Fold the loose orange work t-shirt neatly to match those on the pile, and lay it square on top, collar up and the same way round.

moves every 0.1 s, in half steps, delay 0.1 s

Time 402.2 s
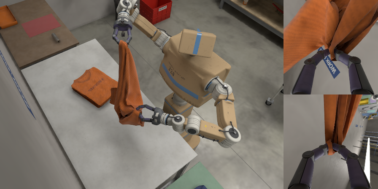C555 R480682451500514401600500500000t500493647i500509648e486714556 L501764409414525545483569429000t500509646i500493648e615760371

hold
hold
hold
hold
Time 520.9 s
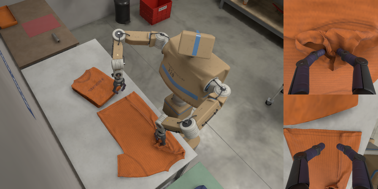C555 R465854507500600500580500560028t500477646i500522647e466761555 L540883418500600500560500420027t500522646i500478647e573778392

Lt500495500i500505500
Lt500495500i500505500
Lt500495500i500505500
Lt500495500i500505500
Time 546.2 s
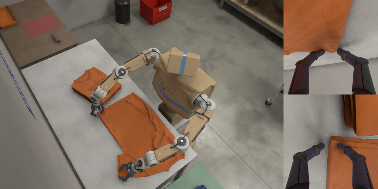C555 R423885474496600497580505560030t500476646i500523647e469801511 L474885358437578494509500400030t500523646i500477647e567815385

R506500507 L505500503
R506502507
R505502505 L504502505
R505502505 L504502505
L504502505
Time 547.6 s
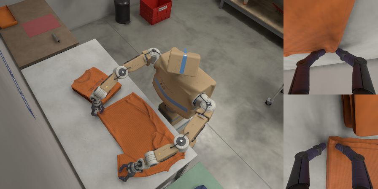C555 R423885474496600497580505560020t500482646i500518646e469802510 L474886358437578494509500400021t500519646i500481646e567816386

Rt500505500i500496500 Lt500495500
Rt500505500i500496500 Lt500495500i500505500
Rt500505500i500496501 Lt500495500i500505500
Rt500505500 Lt500495500i500505500
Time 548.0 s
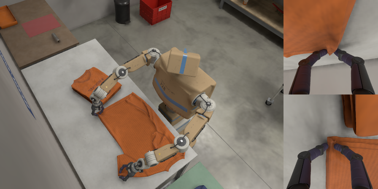C555 R423885474496600497580505560010t500487646i500514646e469802510 L474886358437578494509500400012t500514646i500485647e567816385

Rt500505500i500496501 Lt500494500i500505500
R504502505t500505500i500496500 L504502505t500494500i500505500
Rt500505500i500495500 Lt500494500i500505500
Rt500505500i500495500 Lt500494500i500506500
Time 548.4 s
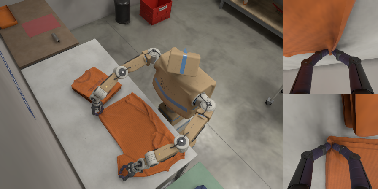C555 R423885474496600497580505560001t500493647i500510646e469802510 L474886358437577494509500400003t500509647i500489647e567816385

Rt500506499 L504500507t500493499i500506499
Rt500508496i500491496 Lt500492499i500507499
Rt500521488i500472484 L504502505t500490496i500512495
R505502505t500531479i500459470 Lt500478488i500531483
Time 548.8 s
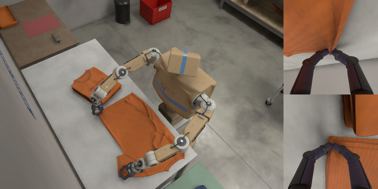C555 R423885474496600497580505560000t500494647i500510646e469802510 L474885358437578494509500400000t500507648i500490648e567816385

Rt500534476i500455466 Lt500467478i500545467
L504500507t500464474i500548461
Li500548462
hold
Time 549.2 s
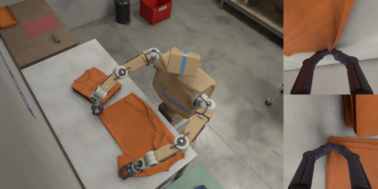C555 R423885474496600497580505560000t500495646i500509646e469802511 L474885358437578494509500400000t500506647i500490647e567816385

hold
R504502505
hold
Rt500532477
L503502503
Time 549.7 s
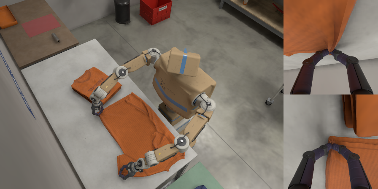C555 R423885474496600497580505560000t500495646i500509646e469802510 L474885359437578494509500400000t500506647i500491647e567816385

hold
Lt500465475
L503500503i500547463
hold
R505502505
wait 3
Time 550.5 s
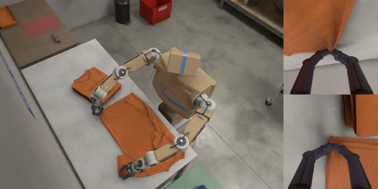C555 R423885474496600497580505560000t500495646i500509646e469802510 L474886358437578494509500400000t500506647i500491647e567816385

hold
R505496505 L505488503
R505490505 L505472505
R508482506499500502500 L509452508t500467477i500545467
R509474510 L513440511500498500500t500472482i500539475
R512468511497500503500 L516432512500496500500t500477487i500531482
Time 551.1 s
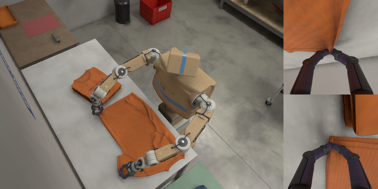C555 R423883474495600497580506560000t500495646i500509646e467799514 L475879359437578494509500400000t500506648i500491647e571811382

R513472511 L516436514t500476486i500533481
R513474511499500502500 L517438516502498499500t500472483i500538476
R513472511497500503500 L519438515502494499500t500470480i500541471
R516474512497500503500 L524442518501492498500t500467477i500544467
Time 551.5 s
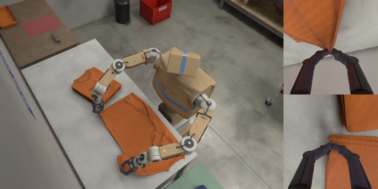C555 R425877475492600495579509560000t500495646i500509646e463793521 L478865362438578492513500401000t500507648i500491647e576806378

R516474514497502503500 L527442523501490496500t500465475i500547463
R516476514497500503500 L532446526501488496500
R516476514497500503500 L533450528501488498500
R518478513497500505500 L535452529501490496500
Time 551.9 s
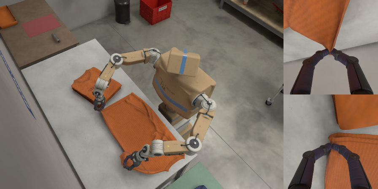C555 R428872477490599492579513560000t500495646i500509646e460789529 L484855366440579488520500402000t500506648i500491647e581800375

R519480515497500505500e494486529 L538456531503490495500
R521482515495500504500e495484526 L540458532503488495500
R521484517497500503500 L543464535503484495500e504466501
R521484517497500503500 L546466537502482493500e502448506
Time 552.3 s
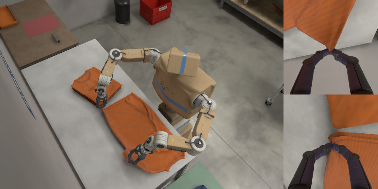C555 R431869480486599490579517559000t500495646i500509646e459786537 L492846372443580483528500404000t500506648i500491647e584795374

R522488519497500503500e497488526 L546472537504480491500e499444511
R521488517497500503500e498484523 L546474537506478490500e496440516
R523488516497500503500e500486523 L548476538506480490500e496442516
R526490518497500503500 L549480540506480490500e499446517
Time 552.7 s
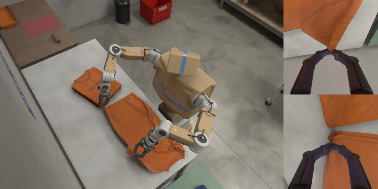C555 R436866483483598487578521559000t500495646i500509646e458783543 L501841379450584477542501409000t500506648i500491647e585783376

R524492518497500503500 L549482540506480490500e500442521
R524492518497500503500 L551486540504482491500e502444522
R523492516 L551488540504482493500e503446524
R521494515499500502500 L542490532504486493500e502454522
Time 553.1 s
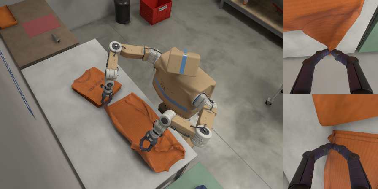C555 R441865487481597485578525558000t500495646i500509646e458782548 L513837388459587473556501417000t500506648i500491647e586771381

R515496510 L529492523503490495500e502464520
L516496512t500467477i500545467e499482513
L508498506501498498500t500472482i500538475
Lt500477487i500531482
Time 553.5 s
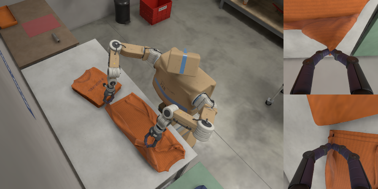C555 R442865488480597484577525558000t500495646i500509646e458782550 L517837391462588472560500420000t500506648i500491647e587766383

R502496501 Lt500480489i500527486
hold
hold
R502496499
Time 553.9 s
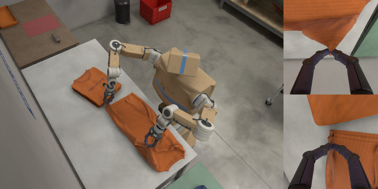C555 R442865488480597485577525558000t500495646i500509646e458782550 L517837391462588472560500420000t500507648i500491647e587766383

R499496498 L500498500
R499496498501500502500
hold
hold
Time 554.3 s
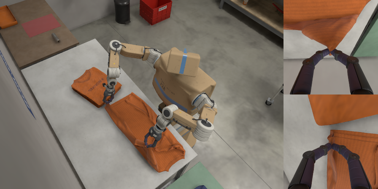C555 R442864488479597485577526558000t500495646i500509646e458781549 L517837391462588472560500420000t500507648i500491647e587766383

hold
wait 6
R507498504 L513498509501496498500e501490504
R513500509 L523500516505494495500e503478512
R518502513498500501500 L537504527508490491500e507470517
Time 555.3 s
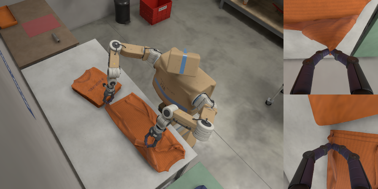C555 R443865488479597485577526558000t500495646i500509646e458781550 L518837391464589472561500421000t500507648i500491648e587763384

R521502517 L543506534511486488500e508466521
R524504518 L548508536513484488500t500478488i500529484e506470521
R524504518 L548512536515484485500t500475486i500534480e505474519
R523506516 L547514534515484485500t500472483i500538476e502480516
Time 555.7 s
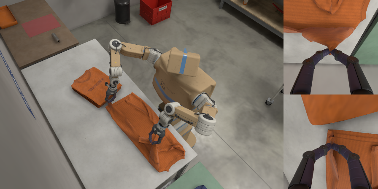C555 R447866491479596484577527558000t500495646i500509646e458782553 L527839398473593476569501427000t500507648i500491648e589757389

R523506516 L547516532515484485500t500470480i500541471e500492508
R523508516 L547520532516484483500t500467477i500544467e496502499
R523510514 L547524532516482483500t500468478i500543468
R520510513 L542528532517482487500t500467478i500544468
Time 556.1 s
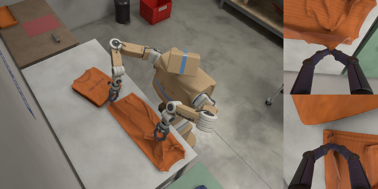C555 R451868495479596484577527558000t500495646i500509646e457783555 L537844405486598484577500436000t500506647i500491647e589756390

R518512513 L540532530516484489500t500468479i500543469
R518512512 L539536528516486489500t500473484i500537477
R515514510 L536538525516486489500t500479488i500529484
R515514510 L534544524516484489500t500480489i500527486
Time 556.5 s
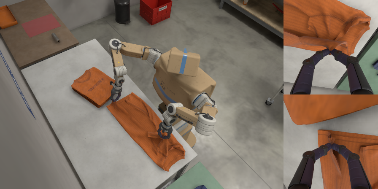C555 R455871497479596484577526558000t500495646i500509646e457785556 L545851412496600494584500446000t500507648i500491647e589761386

R515516510 L531546522516484491500
R513518511 L528548519516486491500
R513518509 L525550516514488492500
R511516509 L523552514511490495500
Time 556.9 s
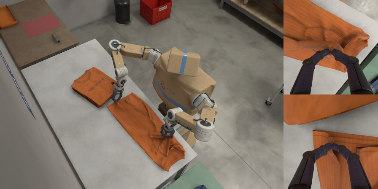C555 R458876499479596484577526558000t500495646i500509646e456787556 L552863417503600507590500456000t500507648i500491647e587769381

R511516509 L518552513509492495500
R508514506 L513544509508494498500
R505510503 L507530504506496498500
L505514503
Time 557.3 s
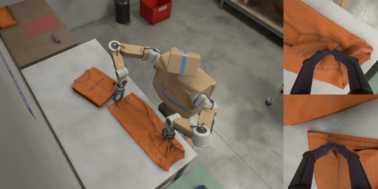C555 R459879500479597484577526558000t500495646i500509646e456790556 L554872419505599512592500460000t500507648i500491647e586777378

L502504501
hold
hold
R500494500 L500484500497502503500
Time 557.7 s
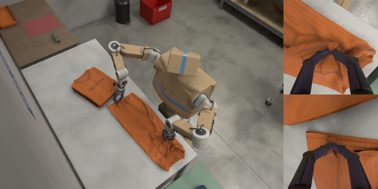C555 R459879500479596484577526558000t500495646i500509646e456790556 L555874419506599513592500461000t500507648i500491647e586778378

R498490499 L495466497493506504500
R498486499 L488450493489510505500
R495484497 L480440489485512506500
R495484495 L475438484486512508500
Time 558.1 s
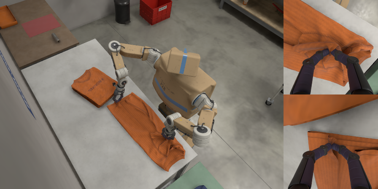C555 R458878500479596484577526558000t500495646i500509646e456788556 L553866417503600507590501456000t500507648i500491647e586771380

R492482494 L469438480486514508500
R491482492 L464444475484514509500
R491482492 L461448474484516509500
R490484493 L459452472484516511500e500468523
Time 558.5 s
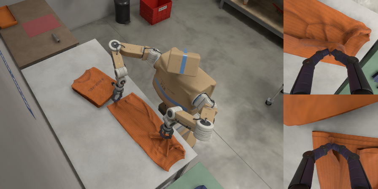C555 R456874498479597484577526558000t500495646i500509646e456787556 L545854412496600496585501447000t500507648i500491647e587763385

R490484493 L458456468486514510500e500474521
R491484492 L455460465486514510500e496480516
R491486492500500500500 L452466464486516510500
R490488493 L450476464487516512500t500479488i500529484
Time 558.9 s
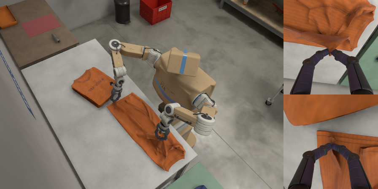C555 R454872497479597484577526558000t500495646i500509646e457785556 L535846405489599487578501438000t500507648i500491647e587758389

R490488493 L448484463487516512500t500475486i500534480
R490488493 L447492461487516512500t500472483i500537476
R491488492 L445496460489516512500t500470481i500541472
R491488490 L445498460491518511500t500467478i500544467
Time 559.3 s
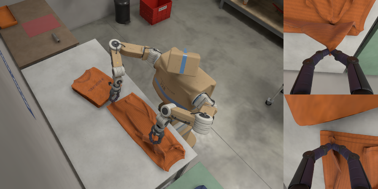C555 R451870495480597484577526558000t500495646i500509646e457784555 L523843397479596480570501429000t500506647i500491647e584759389

R491488490 L447498459491518511500t500465475i500547463e487512499
R491490492e504490491 L447498461491518513500e487510499
R491490492e502492491 L447498461491516513500
R490490493e501496489 L447498461491516513500
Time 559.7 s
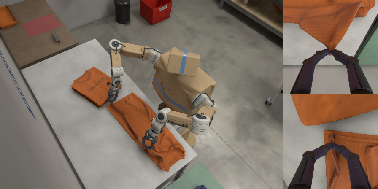C555 R449868493479597484577526558000t500495646i500509646e457783553 L511843388470593478560501420000t500506647i500491647e582762389

R490492493 L445500460491518511500
R490492493 L447506461493516510500
R491494492 L448514463494516510500
R491494492 L450524464496514509500
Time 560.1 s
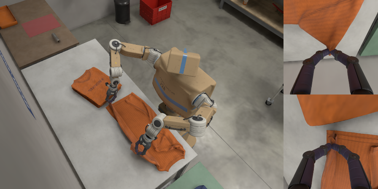C555 R446867491480597484577526558000t500495646i500509646e457782552 L499844379461589477550500414000t500506647i500491647e578766387

R491494492 L452532464496514509500
R492494494 L457538465496512509500
R494496493 L460540470496512509500
R495496495 L469536478496510507500
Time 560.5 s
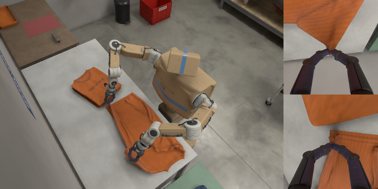C555 R444866489480597484577526558000t500495646i500509646e458782551 L487852371453586480541500409000t500506647i500491647e573775386

R497496497 L479528485497508505500
L492514494
Lt500467477i500545466
Lt500472483i500538475
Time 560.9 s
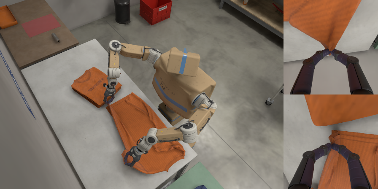C555 R443866489480597484577526558000t500495646i500509646e458782550 L484856368451585480537500407000t500506647i500491647e571778385

L502496501501500502500t500477487i500531482
Lt500481490i500527486
L502498501
hold
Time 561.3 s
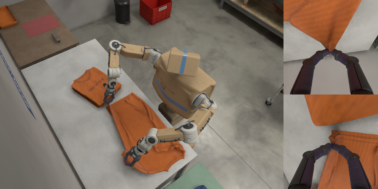C555 R443866489479597484577526558000t500495646i500509646e458782550 L484856368450585481537501407000t500507647i500491648e572778385

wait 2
R503498503 L504508501
R505500505 L506522498
R508502506 L508536498
R512504507 L513544501499500498500
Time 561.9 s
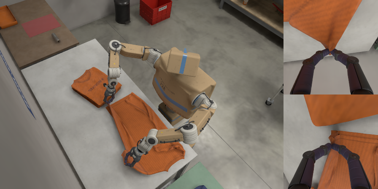C555 R444867489479597484577526558000t500495646i500509646e457783551 L484861368450585481537501407000t500507647i500491648e572781384

R515508510 L520548505
R520510513 L526542511501498498500
R521510517 L535524519503492497500
R521508517 L543508527503486495500
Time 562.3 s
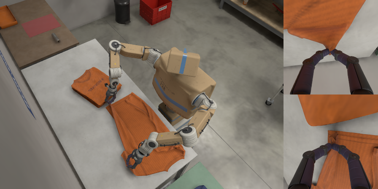C555 R447869492479597484577526558000t500495646i500509646e457784553 L489870370453586480540501408000t500507647i500491648e573785382

R519508515 L547500532502484493500
R516508512 L547498534502486493500t500479489i500529484
R513508511 L549498534503488495500t500475486i500534480e506486500
R515506510 L547498532503488495500t500472483i500537476e505484503
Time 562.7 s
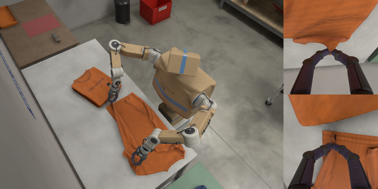C555 R450871494479597484577526558000t500495646i500509646e457785554 L498870376458588477548500412000t500507647i500491648e576782381

R513504511 L547498532504486493500t500470480i500541471
R513504511 L547496532506484492500t500467478i500544467
R513506509 L547494532506482492500t500465475i500547463
R513506509 L545492533506482492500
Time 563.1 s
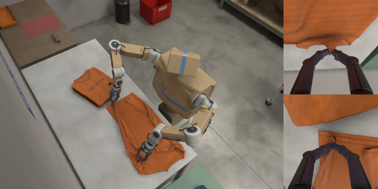C555 R452873496479597484577526558000t500495646i500509646e457786555 L508870383464590476557501418000t500506647i500491647e577779382

R511504509 L545490533508484491500
R511504509 L547490534508484491500
R510504507 L545492533506484492500
R510504506 L547494532506484490500e493486510
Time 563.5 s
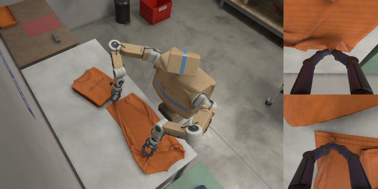C555 R454875498479597484577526558000t500495646i500509646e456787556 L517869390472593476567501425000t500506647i500491647e577777382

R508504506 L545494533507484490500e494484510
R508504506 L545496533510484491500t500467478i500544468
R508504506 L545496533512486490500t500470481i500540472
R507502504 L547498534512486490500t500467478i500544468
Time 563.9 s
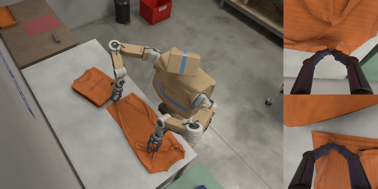C555 R455876499479597484577526558000t500495646i500509646e456788556 L527868397480596479575501434000t500506647i500491647e578774383

R507502504 L547498532511486488500t500465475i500547463
R507502504 L545498533513486488500t500469480i500542471
R507502504 L545498533514486490500t500474485i500534479
R507502504 L544498531512486490500t500473483i500537476
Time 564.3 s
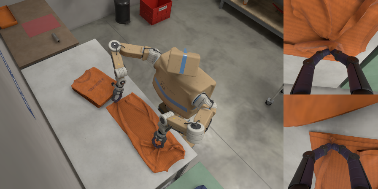C555 R457877500479597484577526558000t500495646i500509646e456789557 L538868405490599487582501443000t500507647i500491647e579774382

L536498525510488493500t500475486i500533481
R502500501 L529498521509492493500t500480489i500526486e506496498
L515498510505496496500
R502498501
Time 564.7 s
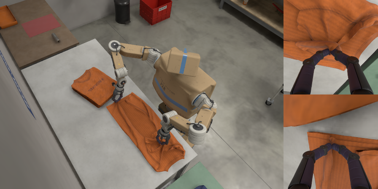C555 R457878500479597484577526558000t500495646i500509646e456789557 L543868409495600492585500448000t500507648i500491647e581773382

hold
hold
hold
hold
R503500503 L505502503501498498500
